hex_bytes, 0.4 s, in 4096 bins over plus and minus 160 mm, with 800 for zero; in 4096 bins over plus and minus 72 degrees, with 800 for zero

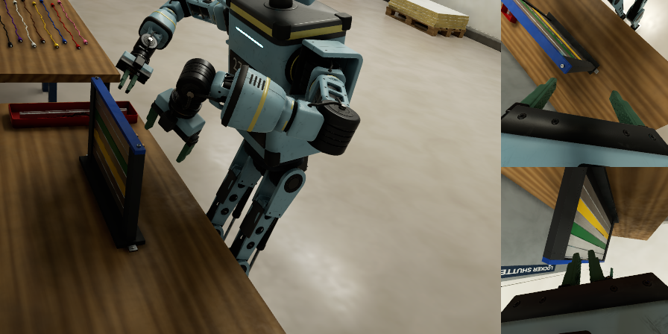R -285 676 1578, -12 41 -91, 89 44 8, 15. L -89 570 1064, -25 90 35, 79 40 -47, 100. Base. Camera 946, 10 49 87, 98 -20 0

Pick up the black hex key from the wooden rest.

8A185480282984D7E9DCC80182E7DE82580F785178800800800
